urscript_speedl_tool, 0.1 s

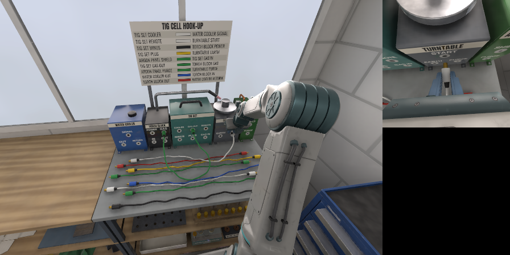R 218 530 678, -7 86 51, 99 0 13, 17. Base. Head -11 37. Camera 654, 0 60 80, 100 0 0

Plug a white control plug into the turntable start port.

speedl(in_tool([0.022, -0.001, 0.015, 0.00, 0.00, 0.00]), a=5)
rq_move(254)
set_base([0.000, 0.000, 0.00])
set_head([0.00, 0.00])
